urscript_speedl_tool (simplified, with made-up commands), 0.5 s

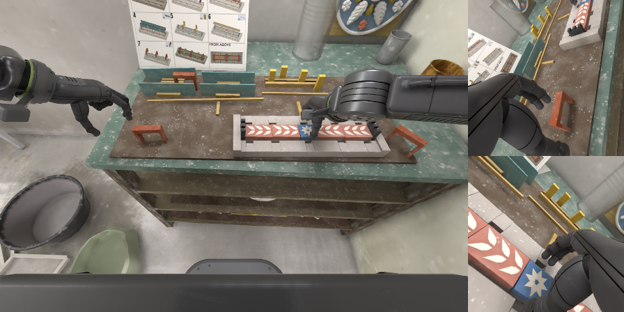R 197 384 353, 0 100 1, -1 -1 100, 56, tips 12 5 104, 20 74 105, 5 73 106, -8 35 50, -18 34 45. L -260 304 289, 0 100 0, -71 0 -71, 56, tips 13 -5 105, 20 -73 105, 5 -73 105, -8 -34 56, -18 -33 50. Base. Head 0 56. Camera 1184, 0 83 56, 100 0 0

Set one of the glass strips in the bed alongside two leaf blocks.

right: speedl(in_tool([-0.001, 0.000, -0.020, 0.00, 0.00, 0.00]), a=5)
right: rq_move(79)
right: set_thumb([0.000, 0.000, 0.000])
right: set_index([0.000, -0.002, 0.000])
right: set_middle([0.000, 0.000, 0.000])
right: set_ring([0.000, -0.002, 0.008])
right: set_little([0.002, -0.002, 0.007])
left: speedl(in_tool([0.000, 0.000, 0.000, 0.00, 0.00, 0.00]), a=5)
left: rq_move(79)
left: set_thumb([0.000, 0.000, 0.000])
left: set_index([0.000, 0.000, 0.000])
left: set_middle([0.000, 0.000, 0.000])
left: set_ring([0.000, 0.000, 0.000])
left: set_little([0.000, 0.000, 0.000])
set_base([0.000, 0.000, 0.000])
set_head([0.00, 0.00])
